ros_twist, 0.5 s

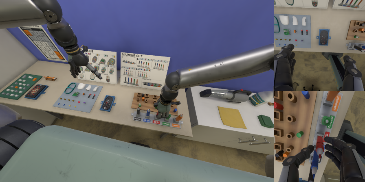R 399 -84 122, 0 -1 -100, -94 -34 1, 28, tips 0 -24 145, 23 22 146, 0 22 147, -23 22 147. L 447 378 329, 0 0 -100, 0 -100 0, 126, tips 0 76 145, 23 -74 147, 0 -74 147, -23 -74 147. Base. Camera 126 17 709, 57 12 -81, 21 -98 0

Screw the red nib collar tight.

right_twist: {linear: {x: -0.002, y: 0.002, z: 0.001}, angular: {x: 0.00, y: 0.00, z: 1.98}}
right_gripper: {position: 0.028}
right_thumb: {thumb_x: 0.000, thumb_y: 0.000, thumb_z: 0.000}
right_index: {index_x: 0.000, index_y: 0.000, index_z: 0.000}
right_middle: {middle_x: 0.000, middle_y: 0.000, middle_z: 0.000}
right_ring: {ring_x: 0.000, ring_y: 0.000, ring_z: 0.000}
left_twist: {linear: {x: 0.000, y: 0.000, z: 0.000}, angular: {x: 0.00, y: 0.00, z: 0.00}}
left_gripper: {position: 0.126}
left_thumb: {thumb_x: 0.000, thumb_y: 0.000, thumb_z: 0.000}
left_index: {index_x: 0.000, index_y: 0.000, index_z: 0.000}
left_middle: {middle_x: 0.000, middle_y: 0.000, middle_z: 0.000}
left_ring: {ring_x: 0.000, ring_y: 0.000, ring_z: 0.000}
cmd_vel: {linear: {x: 0.000, y: 0.000}, angular: {z: 0.000}}
